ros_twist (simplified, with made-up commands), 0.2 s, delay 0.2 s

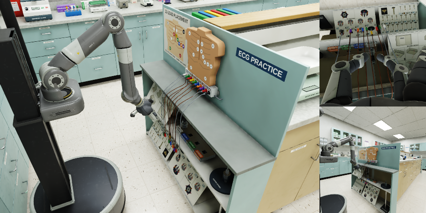R 579 -3 666, 58 10 -81, 6 99 16, 23, tips 0 -24 175, 30 125 157, 0 21 178, -30 123 158. Base. Camera 135 -1157 1580, 32 77 -56, 92 -39 -2

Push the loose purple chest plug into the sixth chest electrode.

twist: {linear: {x: 0.041, y: 0.011, z: -0.225}, angular: {x: -0.30, y: 0.10, z: 0.49}}
gripper: {position: 0.023}
thumb: {thumb_x: 0.000, thumb_y: 0.000, thumb_z: 0.000}
index: {index_x: 0.000, index_y: 0.000, index_z: 0.000}
middle: {middle_x: 0.000, middle_y: 0.000, middle_z: 0.000}
ring: {ring_x: 0.000, ring_y: 0.000, ring_z: 0.000}
cmd_vel: {linear: {x: 0.000, y: 0.000}, angular: {z: 0.00}}
